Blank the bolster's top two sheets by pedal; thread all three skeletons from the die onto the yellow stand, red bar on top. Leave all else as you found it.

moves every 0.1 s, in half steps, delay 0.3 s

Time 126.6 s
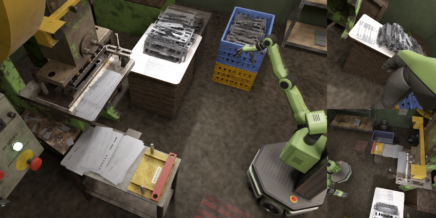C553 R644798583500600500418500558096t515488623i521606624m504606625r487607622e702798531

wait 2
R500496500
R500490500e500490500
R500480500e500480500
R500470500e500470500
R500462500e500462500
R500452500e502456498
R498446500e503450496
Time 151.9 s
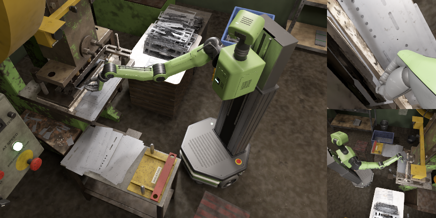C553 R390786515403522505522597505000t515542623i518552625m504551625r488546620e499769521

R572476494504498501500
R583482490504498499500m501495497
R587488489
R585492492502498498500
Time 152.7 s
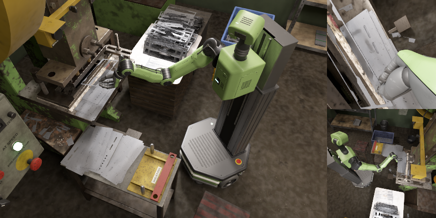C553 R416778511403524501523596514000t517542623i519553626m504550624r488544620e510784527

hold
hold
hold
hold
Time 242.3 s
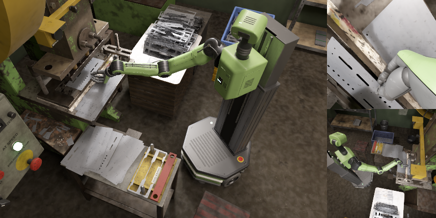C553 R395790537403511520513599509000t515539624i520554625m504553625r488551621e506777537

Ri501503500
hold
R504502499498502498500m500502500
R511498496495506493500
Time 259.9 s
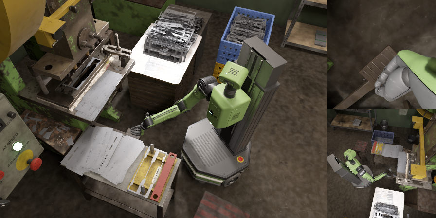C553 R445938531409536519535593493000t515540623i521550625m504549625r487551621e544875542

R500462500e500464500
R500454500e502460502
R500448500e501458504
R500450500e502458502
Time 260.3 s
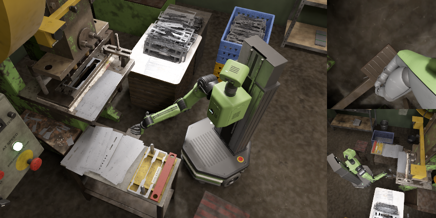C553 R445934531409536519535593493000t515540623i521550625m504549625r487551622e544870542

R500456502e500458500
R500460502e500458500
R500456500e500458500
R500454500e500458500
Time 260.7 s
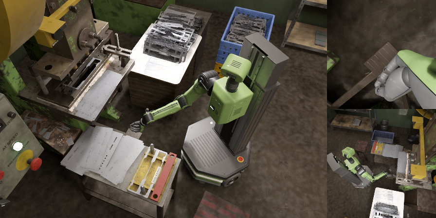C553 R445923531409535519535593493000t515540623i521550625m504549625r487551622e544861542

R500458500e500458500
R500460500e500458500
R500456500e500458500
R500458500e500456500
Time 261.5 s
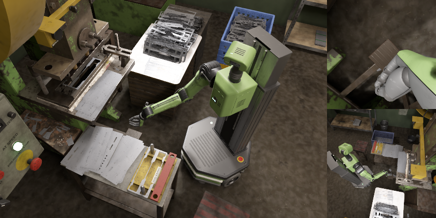C553 R445903531409536519535593493000t515540623i521550625m504549625r487551622e544840542

R500456500e500456500
R500458500e500456500
R500454500e500456500
R500456500e500456500
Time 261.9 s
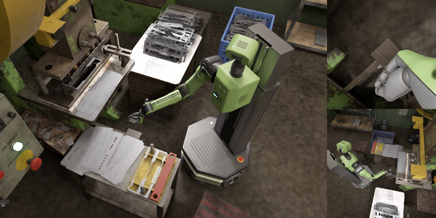C553 R445895531409536519535593493000t515540623i521550625m504549625r487551622e544832542

R500456502e500456500
R500454500e500456500
R500454500e500456500
R500456500e500456500
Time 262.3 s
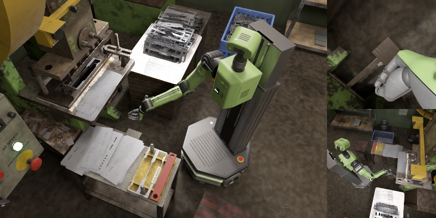C553 R445885531409536519535593493000t515540623i521550625m504549625r487551622e544823542

R500458500e500456500
R500460500e498458498
R500468500e497458495
R500478500e498470498
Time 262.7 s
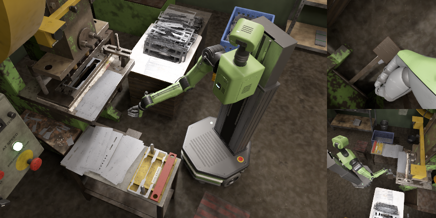C553 R445875531409536519535593493000t515540623i521550625m504549625r487551622e544813542

R500486500e498484500
hold
hold
hold
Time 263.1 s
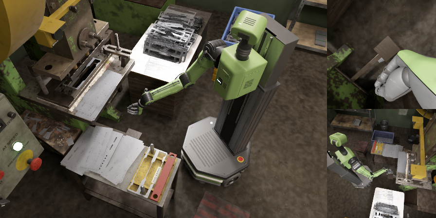C553 R445868531409536519535593492000t515540623i521550625m504549625r487551622e544804541

hold
R497472493
R496442485500502502500t501500500i499500500m500503500r500502500
R499418480500504502500t501494500i500509501m500509500r500508500
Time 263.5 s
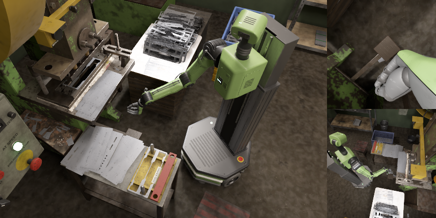C553 R445868531409536519535593493000t515540623i521550625m504549625r487551622e544804541

R504406478502504502500t501489500i500507499m500513500r500511500
R510400479502504502500i500514501m500512500r501508500
R514398480502504502500t500494501i500508500r500507500
R515396482501504504500
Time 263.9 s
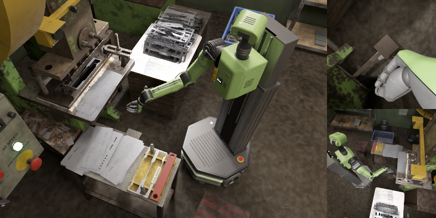C553 R444857528409535520534594492000t516538623i521552626m504552625r487553621e544804543

R513394486501504504500t499500500
R506394487501504504500t499500500
R498394487501502506500t499501500
R490394490501502508500
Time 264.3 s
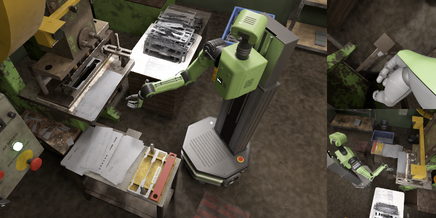C553 R447835524409533523532594492020t516529624i521564626m504564625r487564621e544803545

R483396493501504508500
R476396496501504506500
R468400499503504507500
R448412505501508504500
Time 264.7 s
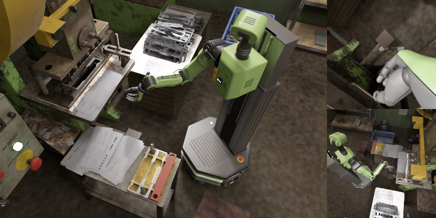C553 R448812521408529525528596492020t515529624i521564626m504564625r487565621e538801545

R429430514500512500500
R411456519501512496500
R403478524499512492500
R404492526498512489500
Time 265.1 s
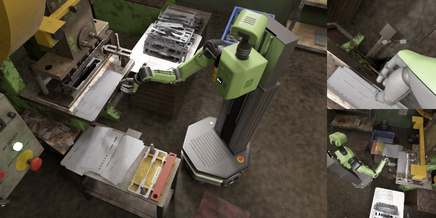C553 R440791521408525529524597492019t515530624i521564626m504564625r487565621e525794540

R410502527496510489500
R420506529496510489500
R428506528494508489500
R435508525494504489500
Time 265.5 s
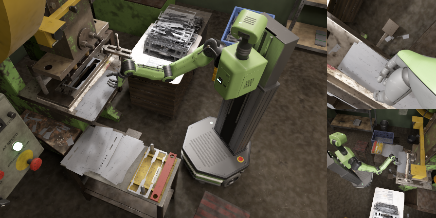C553 R420785526412531537528595489019t515530624i521564626m504564625r487565621e509782533

R441510524494502489500
R448512521495496491500
R454512519495492493500
R465514514495492493500
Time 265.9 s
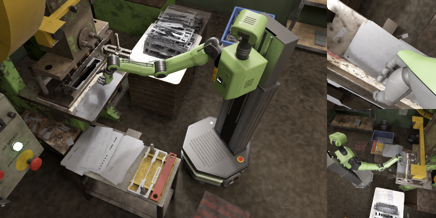C553 R404786533418540541536592483019t515530624i521564626m504564625r487565621e499768528

R476514508497492493500
R487518504497492495500
R496518501499496496500
R498516502m500501501
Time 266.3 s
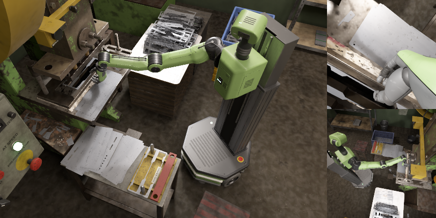C553 R394790537419547536543588481019t515530624i521564626m504564625r487565621e491750525

R500514502i500505501
R504510499498504498500m500503502
R511508494499508494500i501508502m500504503
R518506489497510493500i501509502
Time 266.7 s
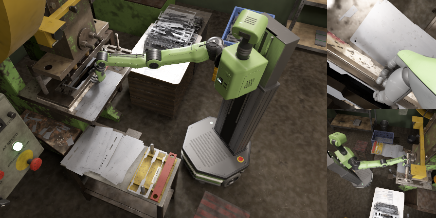C553 R393791537419549533545587481016t515529624i521559624m504562624r487565621e490746524

R522502488497512493500t500503500i500502501m500501501
R527500486497514493500t500505499i500498499m500499499
R525500486497514495500i500497499
R520496489500510498500t501505499
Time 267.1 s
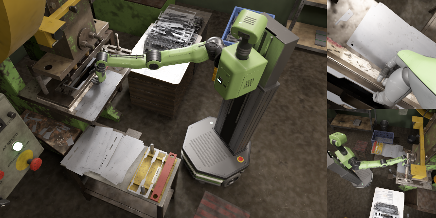C553 R395792536422552536547586478024t515526625i521566626m504565626r487565621e491748524

R515488492502506502500t501505500
R506486487505496509500
R494488479506486515500t500501500
R485496471507478517500t500498500
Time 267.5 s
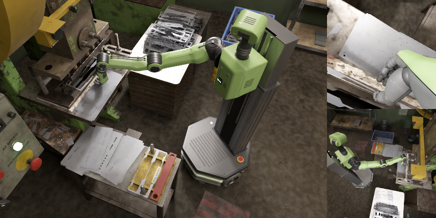C553 R400791534427554542547584473019t515530624i521564625m504564625r487565621e492752523

R480502464507474519500
R481504458506474521500t500498500
R483502457506474521500
R487500457507476519500
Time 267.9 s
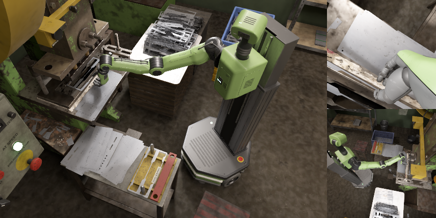C553 R399789529419546537541589480017t515532624i521564625m504564625r487565621e495760523

R490500462507478517500
R493500468506482515500
R498500475504486511500
R500500486
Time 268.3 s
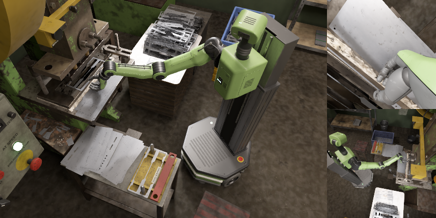C553 R395789520408531523530595491019t515530624i521564625m504564625r487565621e498767522

R499498494500498502500
hold
R500500500
hold
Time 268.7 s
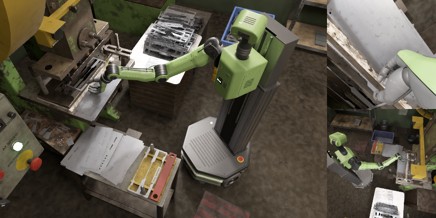C553 R394788514404523514523597497019t515530624i521564625m504564625r487565621e501771522

Rt500501500m500499500
R494502501t500505500i500496500m500495500r500495500
R483506503502498502500
R477508504501496504500t500505500i500496500m500495500r500495500
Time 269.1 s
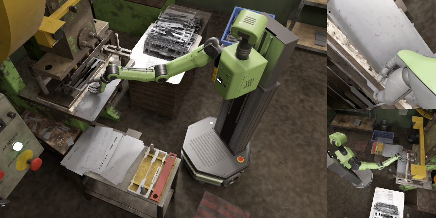C553 R394788514404523514522597497019t515530624i521564625m504564625r487565621e501771522

R477508504t500504500i500496500m500495500r500495500
R485506504t500504500i500496500m500495500r500495500
R494500501t500504500i500496500m500495500r500495500
Rt500504500i500496500m500495500r500495500
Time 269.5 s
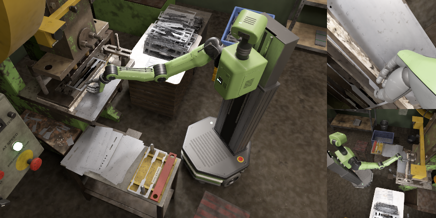C553 R391789515403521513521598497010t515535624i521560625m504559625r487560621e500770521

Rt500499500i500496500r500496500
R500502500i500495500m500499499
Rt500508498i499497499m500497499r500496500
Rt502521493i499492496m500494497r500496500
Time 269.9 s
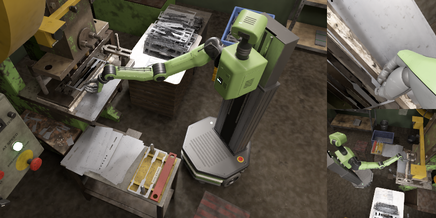C553 R389790515403521512521598497001t515539625i521556625m504553626r487554622e499768521

Rt503530486i499488493m501491495
R502494498504496499500t504531485i499486493m501490495r501495497
R502484498511490498500i498486493m501489494r502494497
R504474501513488498500t503529486i497485493
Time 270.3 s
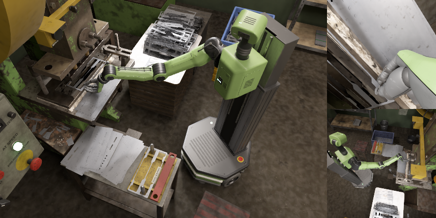C553 R389790515403521512521598497000t515540624i521552624m504552626r487550622e499768521

R508470499513488498500r501497499
R519472497511492498500i503484493r500499500
R533476498506496499500i503483492
R549476496506498499500
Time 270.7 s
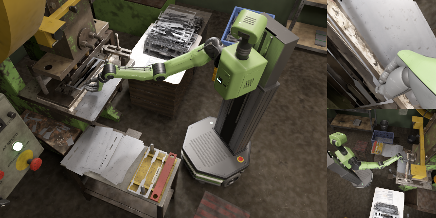C553 R389787515403522507522597505000t515542624i517552624m504551625r488546620e499768521

R566474495
R577478491504500499500
R585484490
R587490490502500498500t500527486m501492495r500499499
